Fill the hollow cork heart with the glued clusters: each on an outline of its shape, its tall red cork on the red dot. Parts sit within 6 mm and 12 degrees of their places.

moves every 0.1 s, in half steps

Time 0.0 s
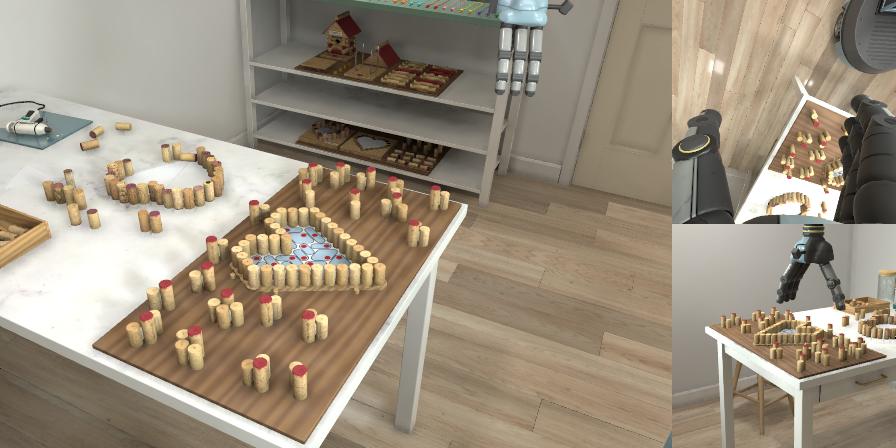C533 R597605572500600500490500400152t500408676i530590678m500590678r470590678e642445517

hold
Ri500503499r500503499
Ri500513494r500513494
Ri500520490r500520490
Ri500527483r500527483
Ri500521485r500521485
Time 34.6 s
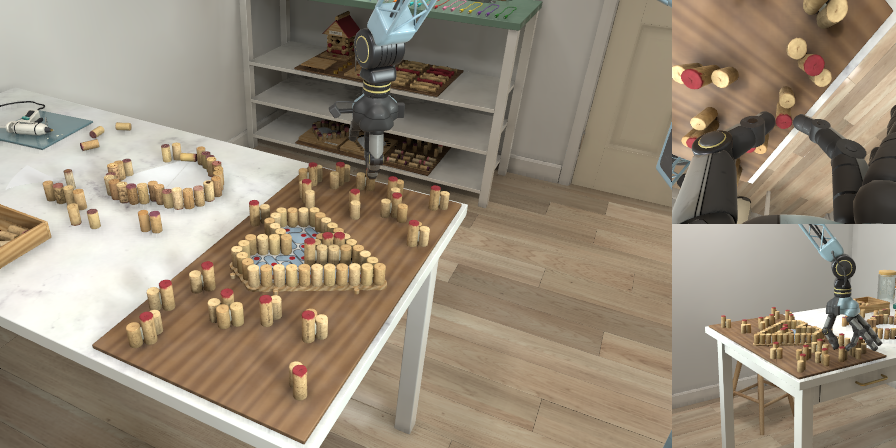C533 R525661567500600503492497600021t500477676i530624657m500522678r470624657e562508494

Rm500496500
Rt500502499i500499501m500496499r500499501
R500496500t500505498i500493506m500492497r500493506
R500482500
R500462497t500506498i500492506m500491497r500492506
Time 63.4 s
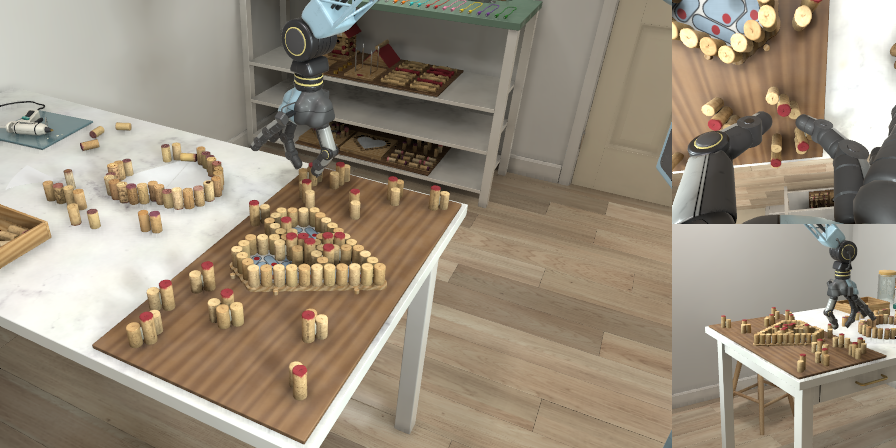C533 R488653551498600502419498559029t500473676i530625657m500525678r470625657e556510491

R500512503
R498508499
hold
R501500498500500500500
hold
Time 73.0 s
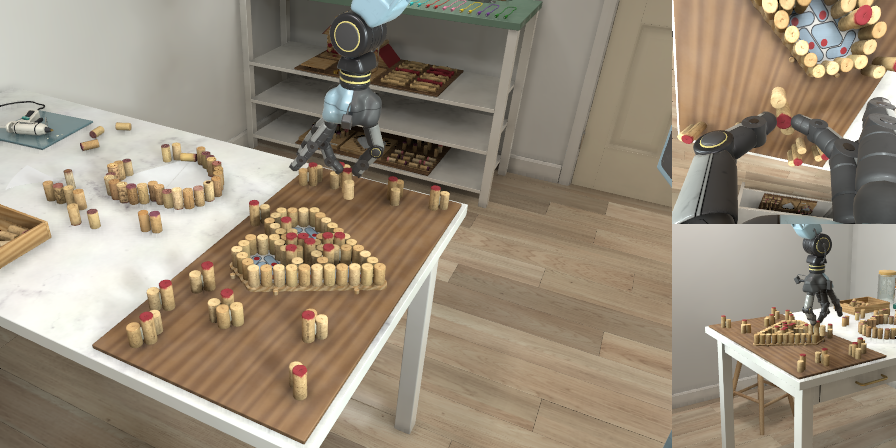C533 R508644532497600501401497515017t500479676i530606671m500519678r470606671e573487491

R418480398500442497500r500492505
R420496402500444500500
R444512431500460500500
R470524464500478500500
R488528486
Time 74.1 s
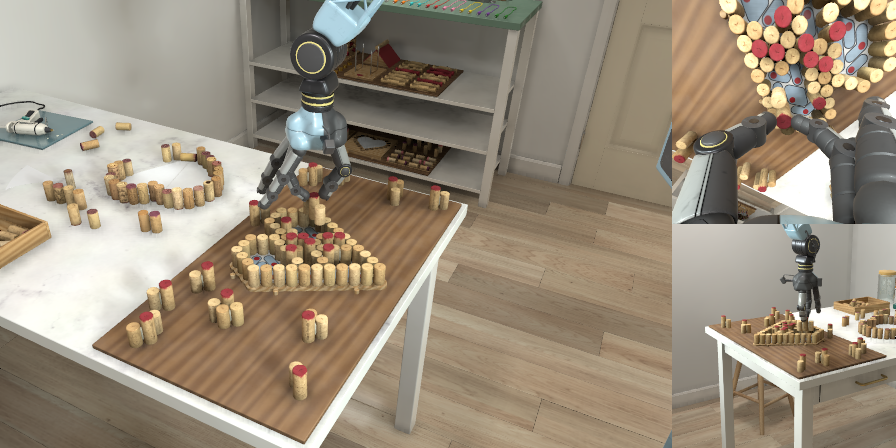C533 R493648513497600500402497478017t500479676i530603674m500519678r470599675e562489485

R500510500499496502500
R500514500
R500516500
R502522501
R504528505
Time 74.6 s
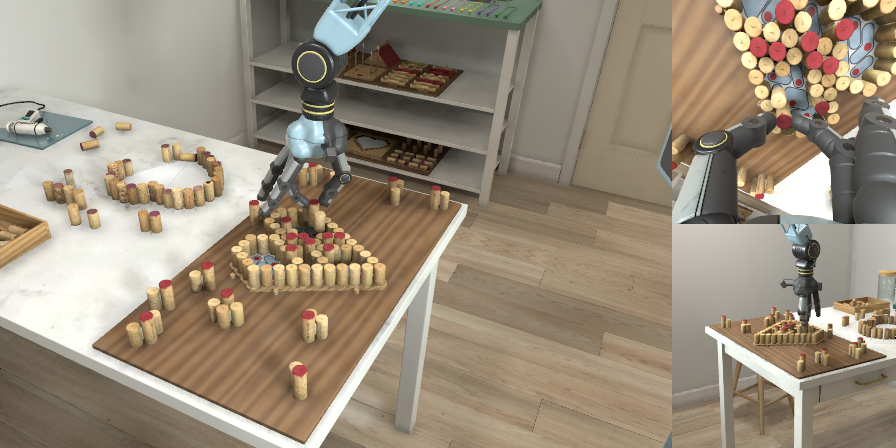C533 R493653513497600499403497477017t500479676i530603674m500519678r470599675e561493487

R504530505
R503528502t500504498i500504498m500494498
R502522501t500501500i500501499m500498500
R499516502t500499500i500499500m500501500
R500508500i500499501
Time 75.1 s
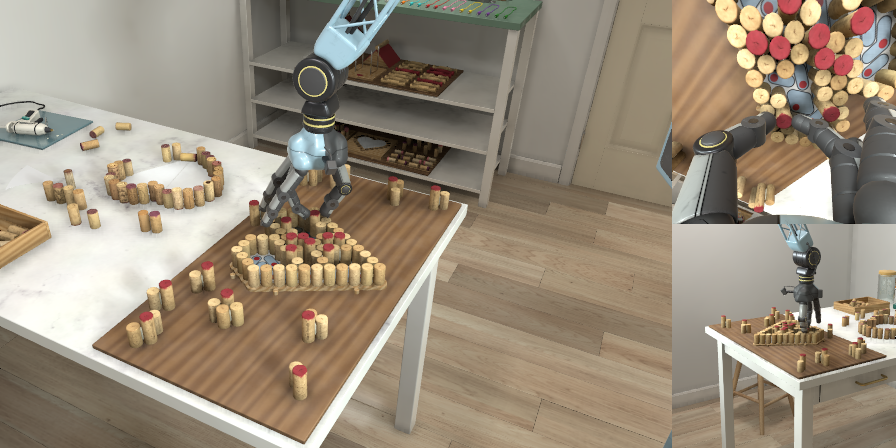C533 R493660514497600499403497477019t500478676i530603673m500520678r470599675e560498488

Rt500499500i500496502
Rt500499500m500501500
Rt500496500i500501499m500503500r500503498
Rt500495500i500502499m500505500
R500500500t500496500i500508496m500504500r500509495
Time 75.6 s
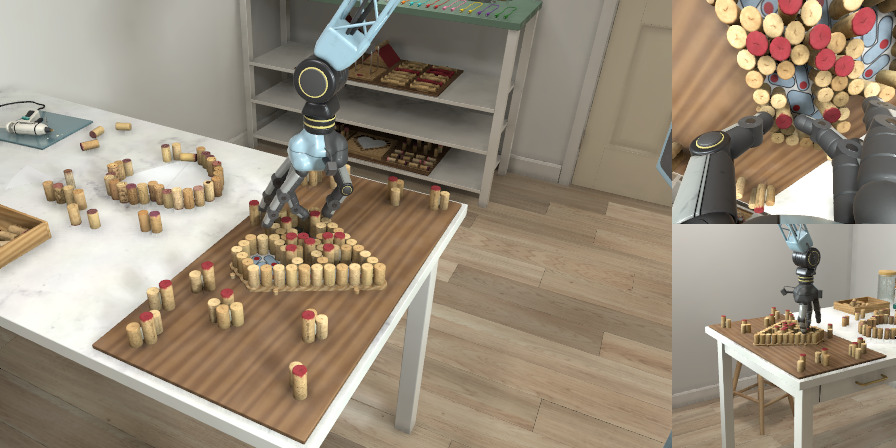C533 R494660514497600499403497477027t500474676i530602673m500524678r470602673e560498488

R500498500i500515490r500515490
R500484500r500515490
R502466504i500511492r500513490
R505460521i500510492r500510492
R509466543i500508493e534492522
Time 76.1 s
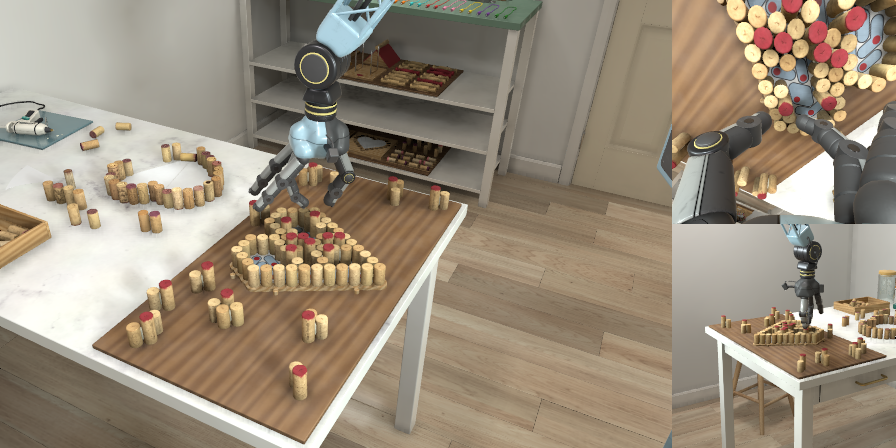C533 R494653517497600499403497477030t500472676i530621660m500525678r470622660e562494488

R517482576r500504497e542514537
R525494606i500503497r500502498
R529500619500498500500i500504496
R529500621
R531500622
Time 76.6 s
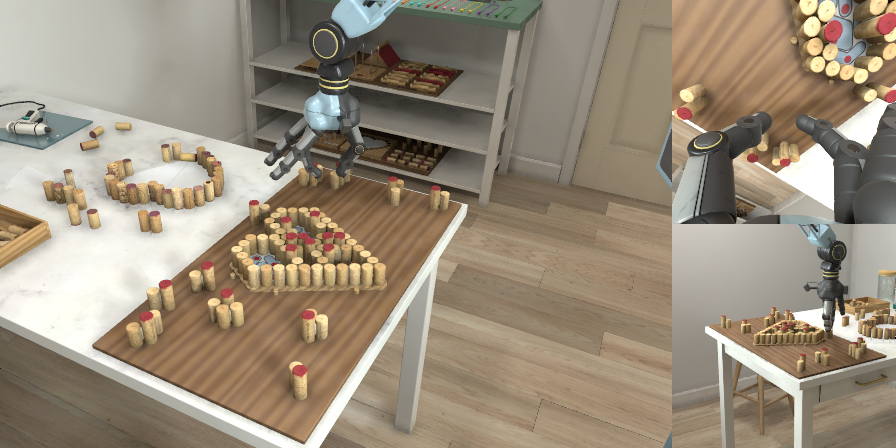C533 R501652546497600499403497476030t500472676i530622660m500525678r470624657e573502499

R529500624
R526500615
R524502598
R517504566503500500500
R509508536
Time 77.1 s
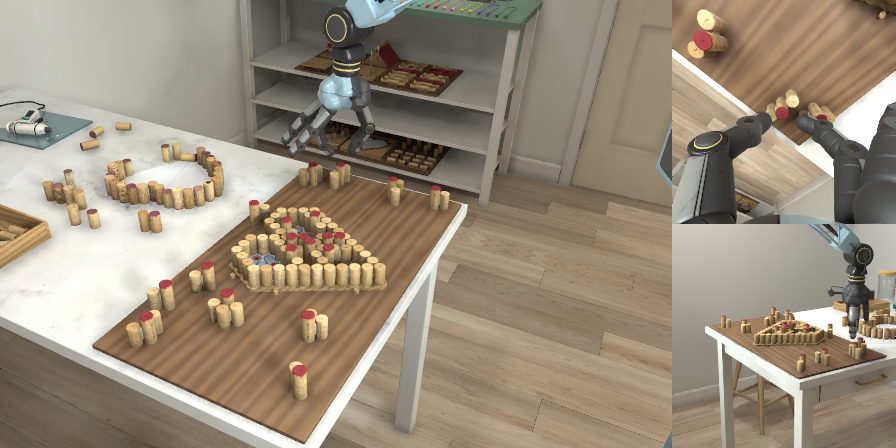C533 R507652571497600499403497476030t500472676i530622660m500525678r470624657e579517507

R501512513
R500514503
hold
hold
R500500497i500505496
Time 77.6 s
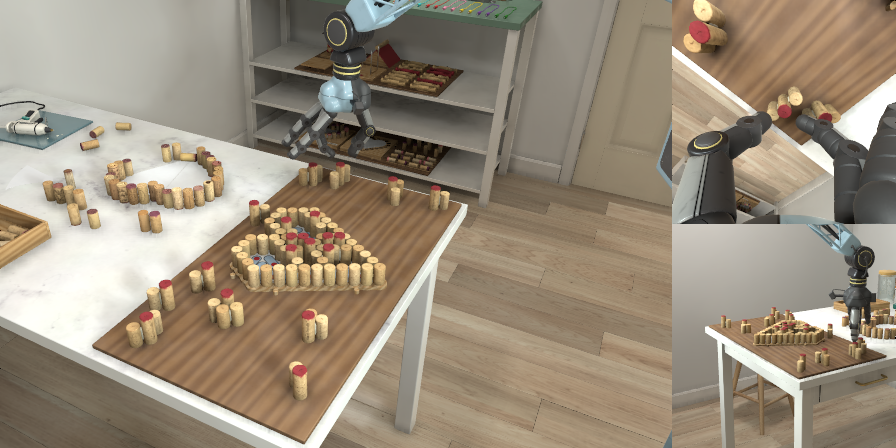C533 R507654573497600500403497476030t500472676i530622660m500525678r470624657e579519508

hold
Ri500502498
R500498500
hold
R500496500
hold
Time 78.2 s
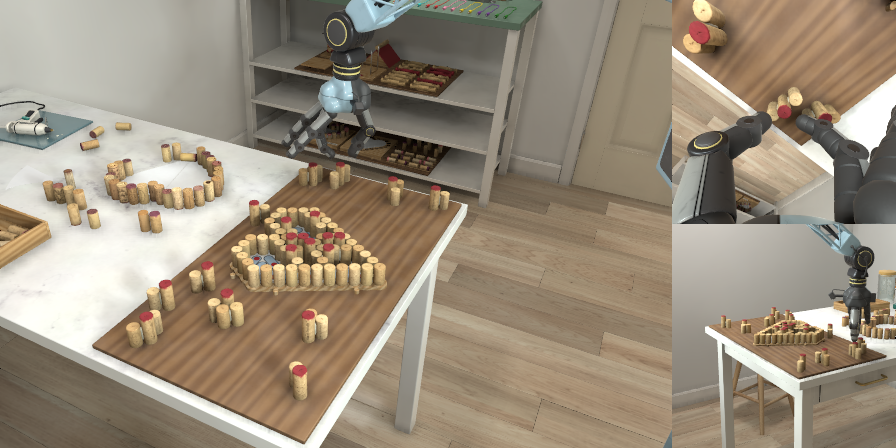C533 R507654573497600500403497476030t500472676i530625657m500525678r470624657e579519508

hold
hold
R498510499
R498520499
R498528499
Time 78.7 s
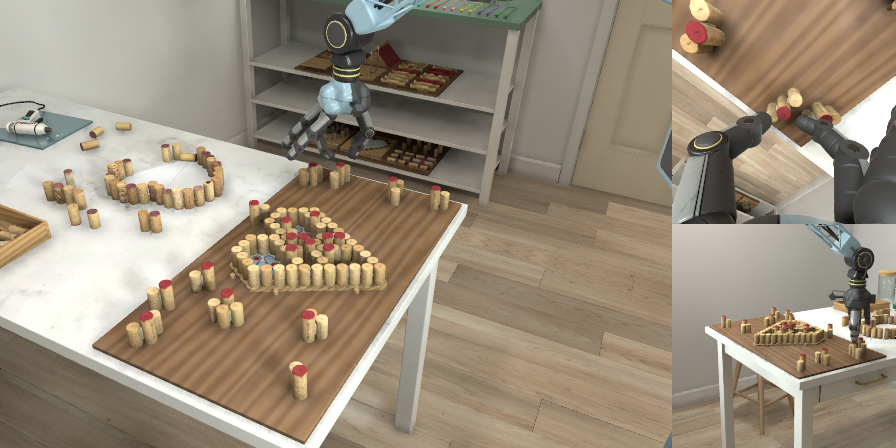C533 R507656573497600500403497476030t500472676i530625657m500525678r470624657e578521508

R498530499t500502500m500499500
R500522497t500505500m500495500
R500510500t500505500
Rt500505500m500495500
Rt500505500m500495500
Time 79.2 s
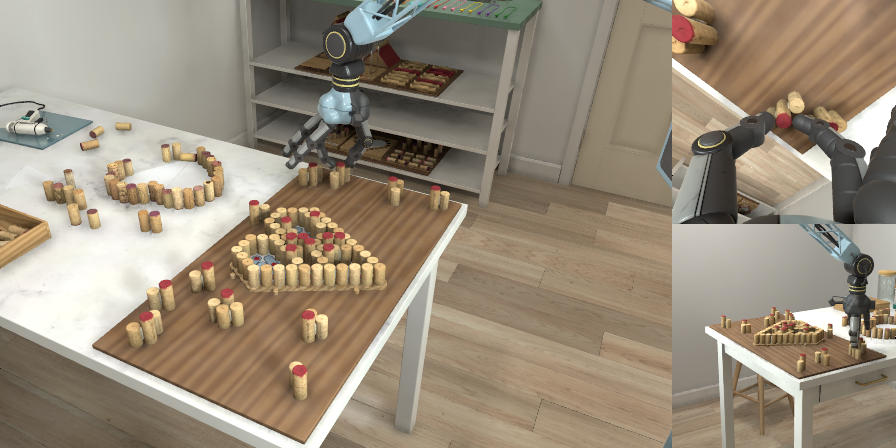C533 R507661572497600500403497476020t500477676i530625657m500521678r470624657e577524508

Rt500503499i500499501m500496499r500499501
Rt500505498i500494505m500492497r500494505
Rt500505498i500493506m500491497r500493506
Rt500506498i500492506r500492506
Ri500492506r500492506
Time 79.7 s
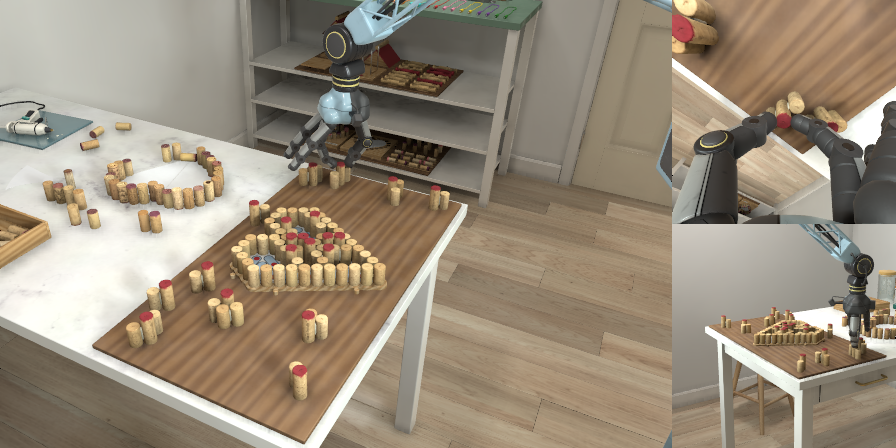C533 R507661573497600500403497476016t500479676i530618663m500519678r470618663e577524508

R501502498i500492506r500492506
Ri500492505r500492505
R500500500i500492505r500492505
Ri500492505r500492505
Ri500492505r500492505
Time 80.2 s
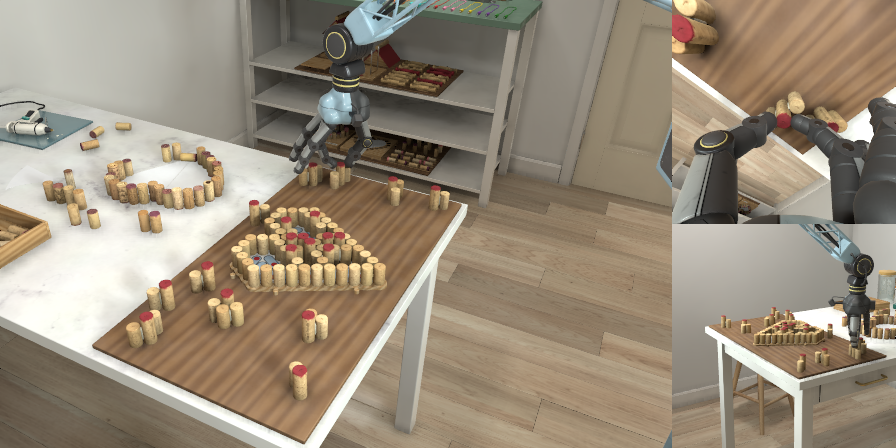C533 R507661572497600500403497476016t500479676i530606671m500519678r470605671e577524508

R500492500i500492505r500492504
R500474500i500494503r500493503
R497448493500498500500e512464501
R493424485500494500500r500497502
R486424461500484500500i500498500
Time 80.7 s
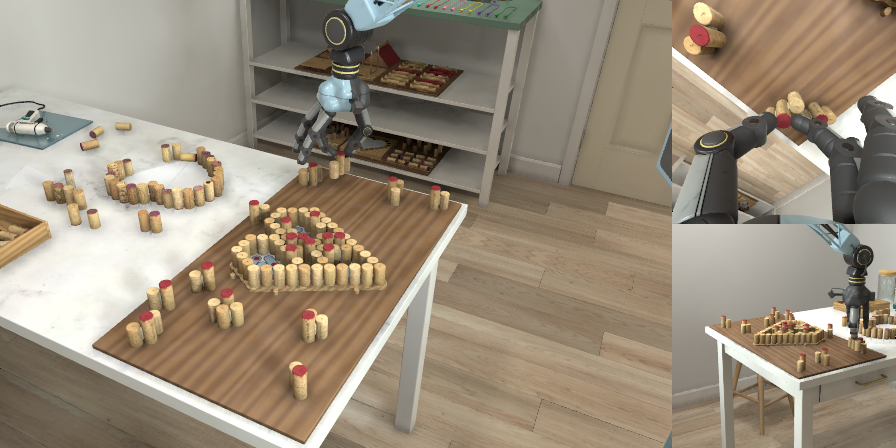C533 R507651571497600500404497474016t500479676i530597676m500519678r470596675e579516508

R472442426498470499500
R459466395498458499500
R451486379498450499500
R448496370498446499500
R449500368500446500500
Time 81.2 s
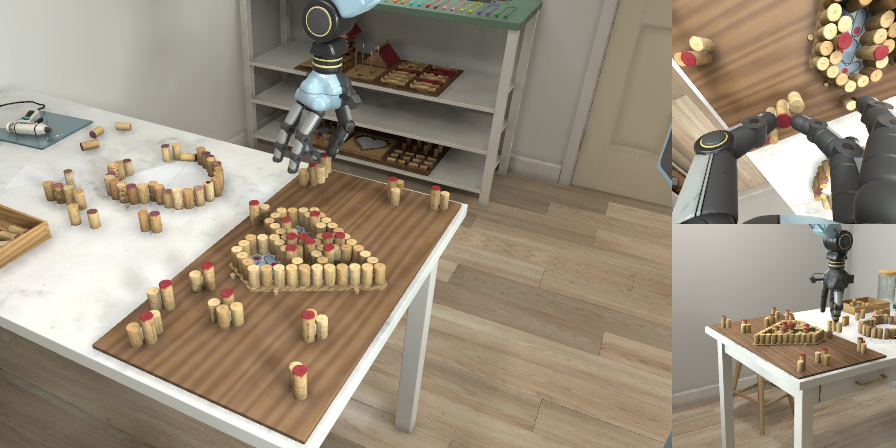C533 R496642543498600499421498438016t500479676i530595676m500519678r470595677e575501500

R449500368500448500500e473476473
R448498370500448500500
R450500371498446499500
R449500368498446499500
R450500374497450500500
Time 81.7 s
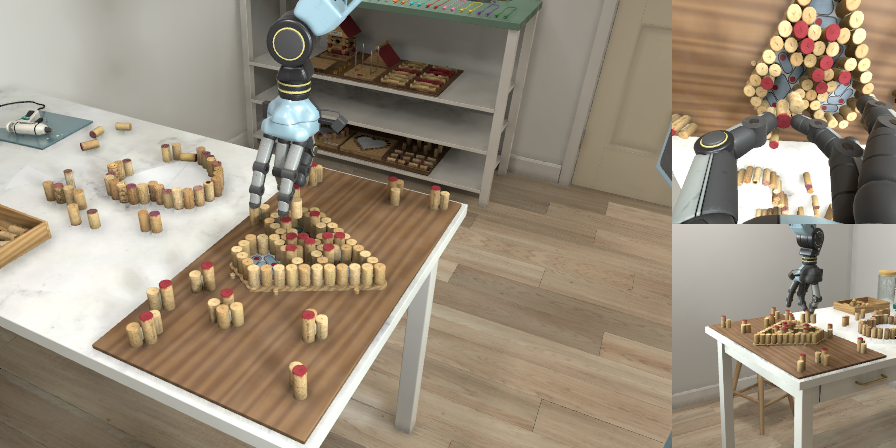C533 R482643508499600498462498408016t500479676i530595676m500519678r470595677e566495491

R455500384499454502500
R466502410500464500500
R479502443500478500500
R492506477497490500500
R499508494e501512508
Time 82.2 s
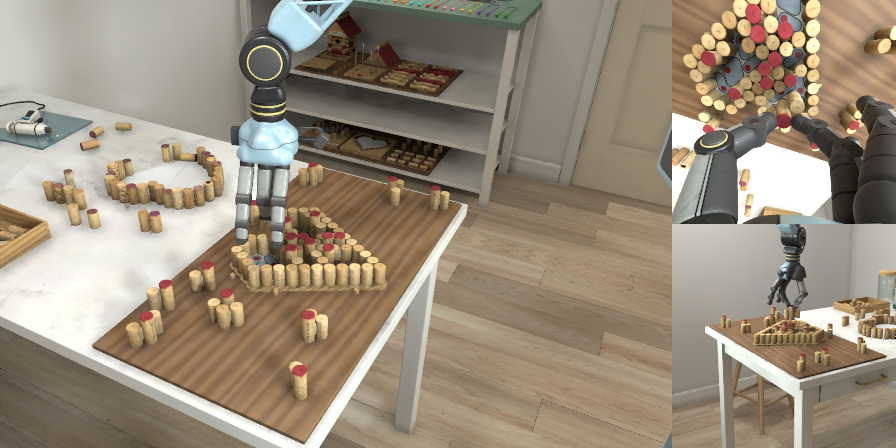C533 R474643487500600498489498401016t500479676i530595676m500519678r470595677e558494485

R500508500500500500500e501512508
Re500504503
R500500500
hold
hold
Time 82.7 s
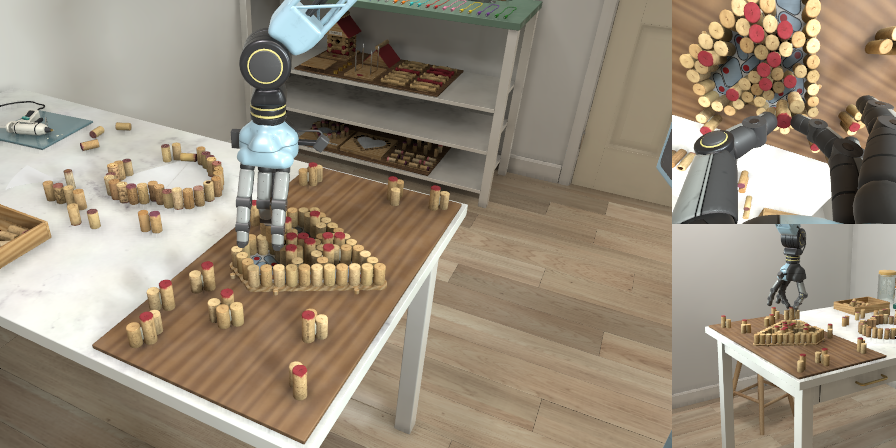C533 R474644487500600498489498401016t500479676i530595676m500519678r470595677e558496486

R500504500497498500500
R497510500
R499518502
R500522500
R501524498
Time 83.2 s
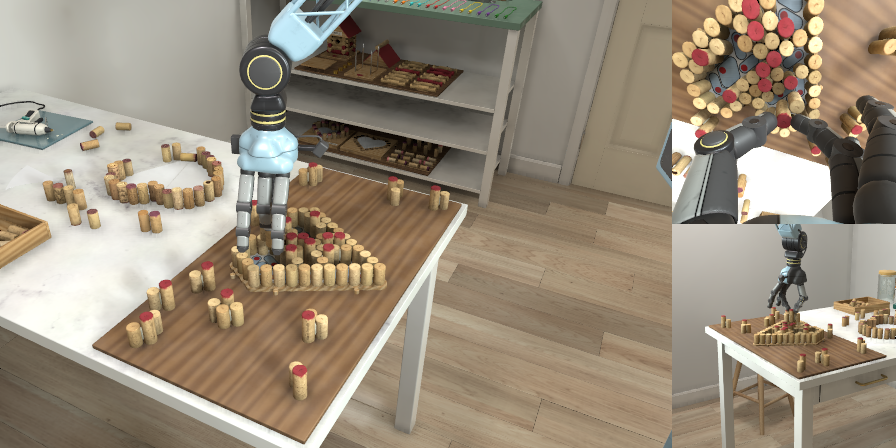C533 R474648487500600496490496401016t500479676i530595676m500519678r470595677e558499487

R500526500
R502528501
R502530504
R504530505
R504528505t500504499m500494498
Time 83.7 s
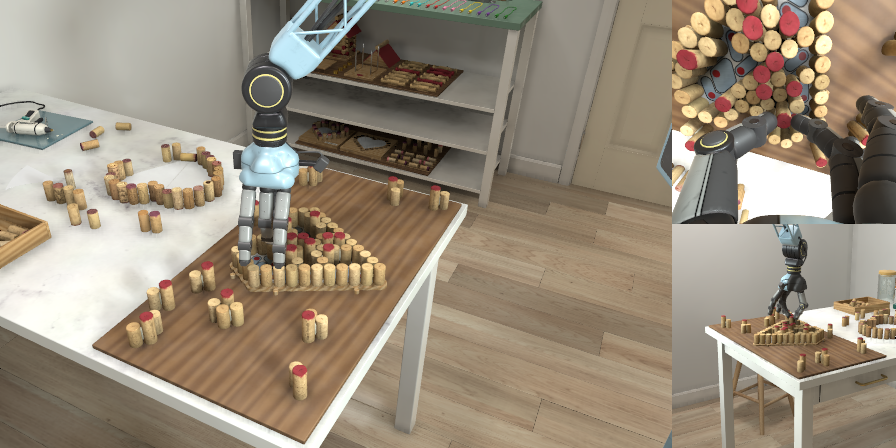C533 R474656488500600496490496401016t500479676i530595676m500519678r470595677e556504488

R502522504t500501499m500498499
R502516501t500499500m500501500
R500508500
Rt500499500m500501500
R500500500t500499500m500501500
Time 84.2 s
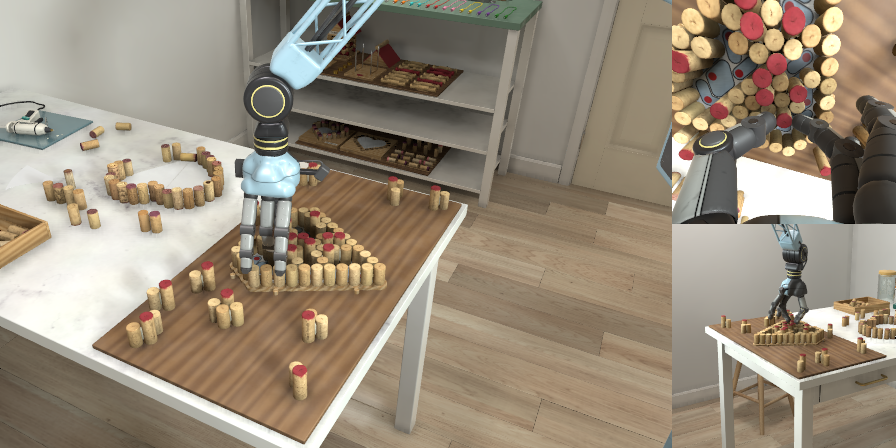C533 R474659488499600496490496401019t500478676i530595676m500521678r470595677e555507488

Rt500496500m500503500
Rt500495500i500510495m500505500r500510495
Ri500519489m500504500r500517491
Ri500520488r500517490
R500496500i500517488r500513491
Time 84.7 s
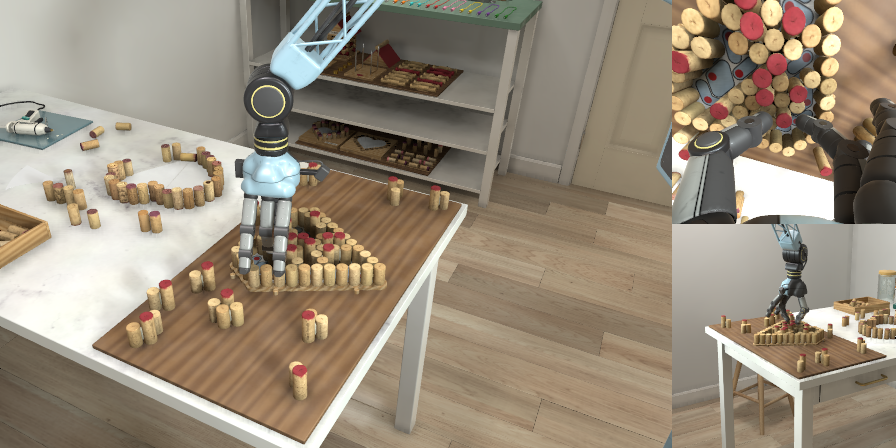C533 R474659488499600496490496401029t500473676i530612667m500525678r470611668e555507488

R500482500i500512492
R498468496r500507494
R487462484500504500500i500504497
R472468467498508499500r500505496
R449482444500514500500i500501499r500506495
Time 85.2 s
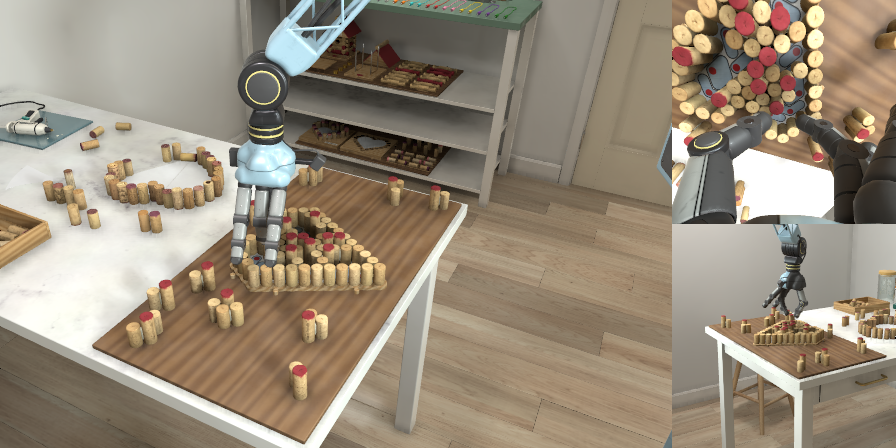C533 R471652485499600496487496401029t500473676i530624658m500525678r470614666e554502486

R432494422500520500500
R423500411501524498500e437514440
R419500410501526498500r500505496
R419500410500524500500
R420500409502524501500r500505496
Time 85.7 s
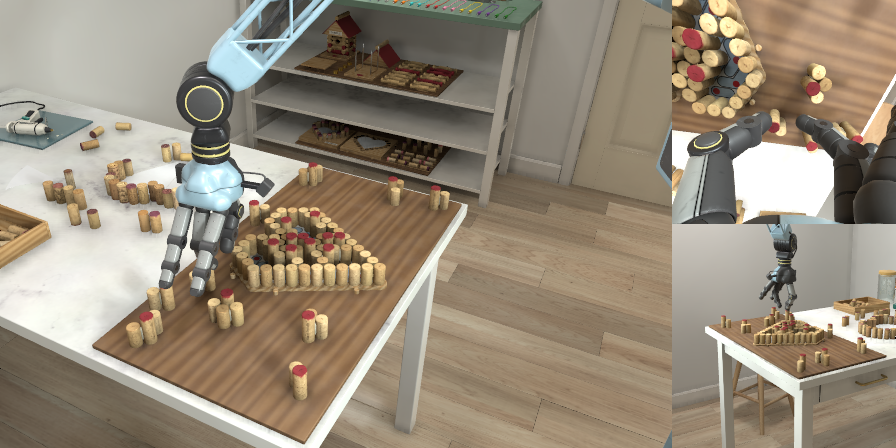C533 R451651462499600497466496406029t500473676i530624657m500525678r470617664e538505469

R422500410502524501500r500505496
R422498410502524501500r500505496
R427500416500522500500r500505495
R436502428500518500500
R456504451502512501500
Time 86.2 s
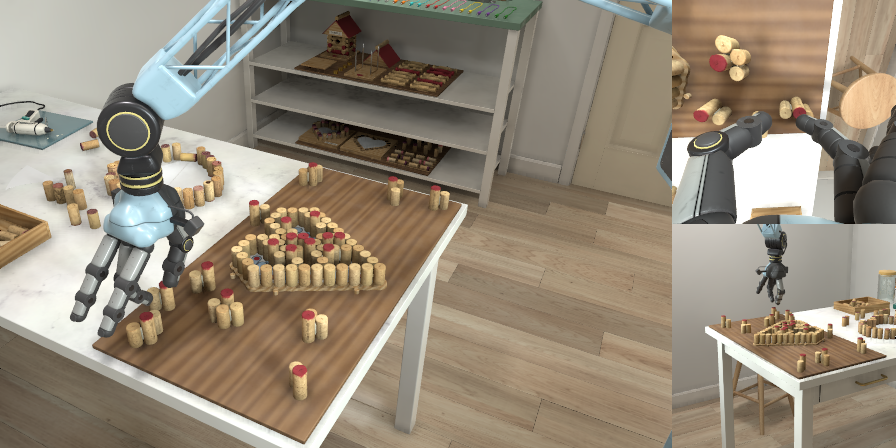C533 R431652440499600498447498415029t500473676i530624657m500525678r470623658e523513450

R477508474500508503500r500501499
R493510490
R498512499
hold
hold
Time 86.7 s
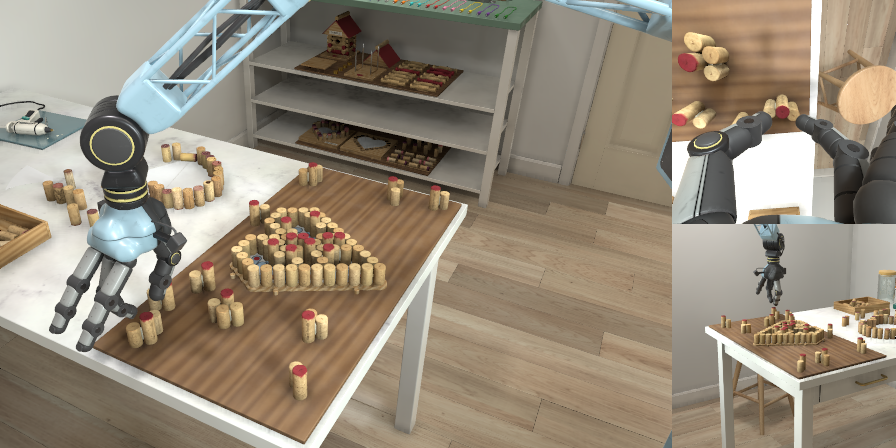C533 R427654436498600498444497417029t500473676i530624657m500525678r470625657e521516446

R502500501
hold
hold
hold
R500510500
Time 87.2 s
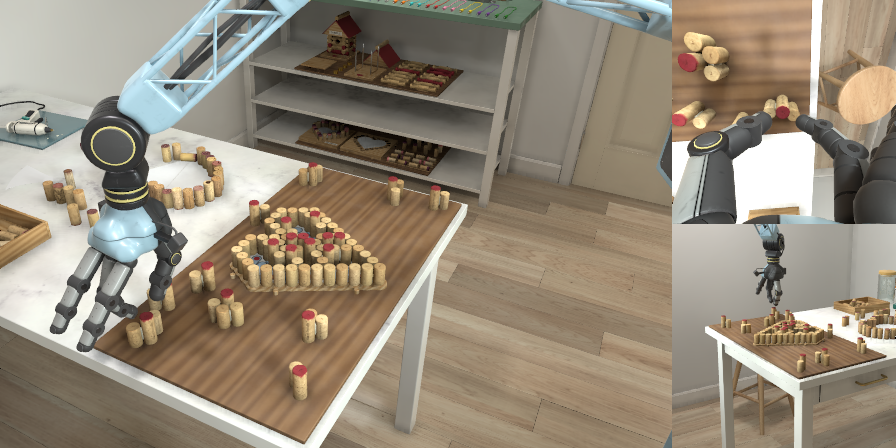C533 R428654436498600498444497417029t500473676i530624657m500525678r470625657e521516447

R500522500e494524505
R500530500500500497500
R500528503t500501500m500498500
R500518500t500505500m500495500
R501510498m500495500
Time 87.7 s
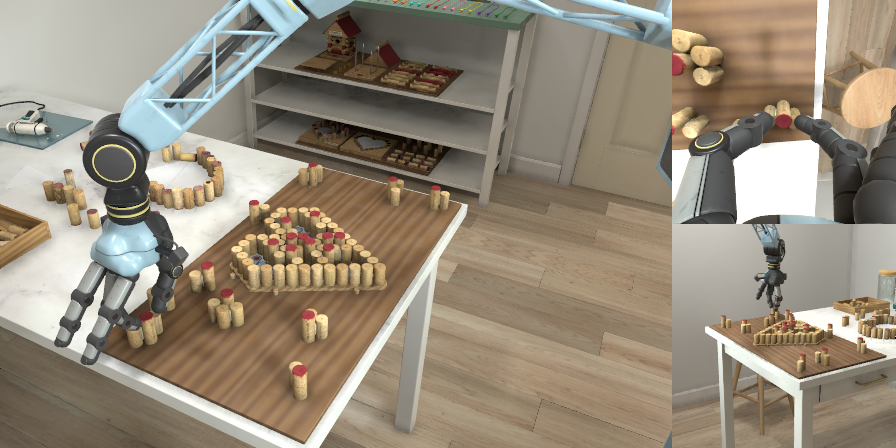C533 R428661436499600498444498417024t500475676i530624657m500522678r470625657e520522447

Rt500505500m500495500
Rt500505500m500495500
Rt500502500i500499501m500496499r500499501
Rt500504498i500494505m500492497r500495504
R500496500t500505498i500493506m500491496r500493506
R500482500t500506498i500492506m500490497r500492506
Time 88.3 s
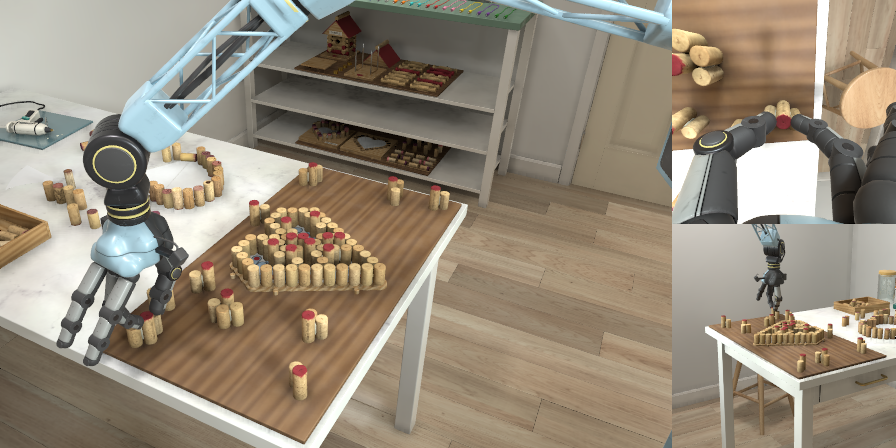C533 R428661436499600498444498417017t500478676i530621660m500519678r470622659e520522447

R502462501i500492506m500491497r500492506
R507436505500504500500i500492506r500492506
R515422513500514500500i500492505r500492505
R537432534500532500500t500506498i500492505r500492505
R561454556500550500500i500492505r500492505
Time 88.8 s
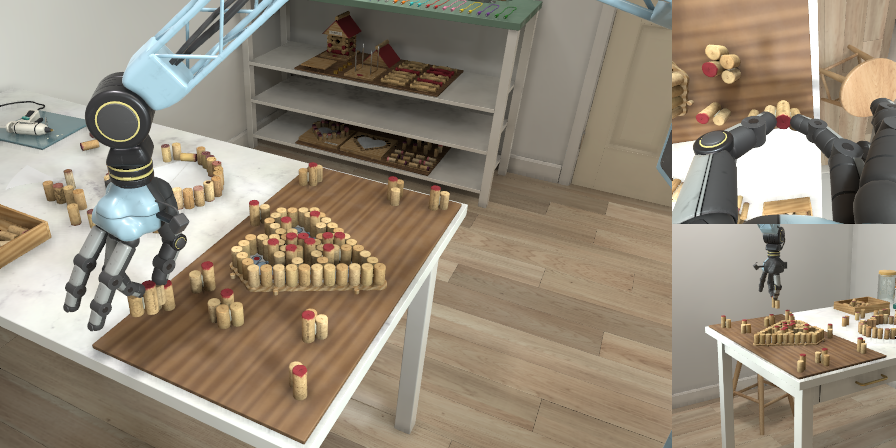C533 R430647438498600498438497422017t500478676i530609669m500518678r470609668e525507449

R576478569498562499500i500492505r500492505
R584492575498570499500i500492504r500492504
R586500576498572499500r500492504
R586500579501572498500i500496502r500494503e537452521
R586500579501572498500i500496502e534456517
